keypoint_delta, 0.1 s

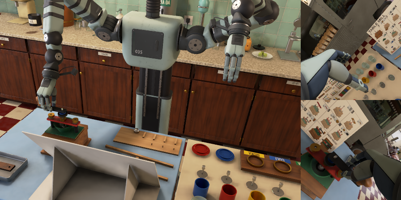R -365 579 894, 3 100 0, -23 1 -97, 15, tips 13 23 106, 18 51 106, 4 51 106, -8 34 56. L 261 331 762, 0 100 0, 25 0 97, 81, tips 13 10 103, 18 -89 104, 3 -89 105, -11 -90 102. Base. Camera 776, 3 51 86, 100 -6 0

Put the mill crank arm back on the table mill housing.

R500501501497499486504499515t500514496i500495499m500491496r500500500 L500500500500500500500500500 B500500500
